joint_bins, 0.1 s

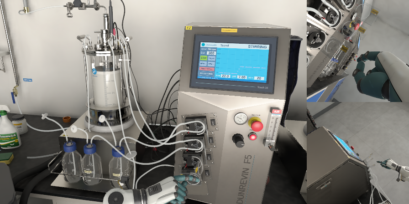R joints 13 29 93 -39 -29 64, 599 -454 1025, 74 -35 -57, 52 -24 82, 0, tips 32 78 94, 28 110 121, 5 41 64, -10 38 59, -22 38 55. Torso joints 338. Camera 167 -854 1567, 56 75 -36, 81 -59 1

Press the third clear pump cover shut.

132 125 123 124 130 129 0 128 128 128 128 128 128 128 128 128 128 128 128 128 128 128 128
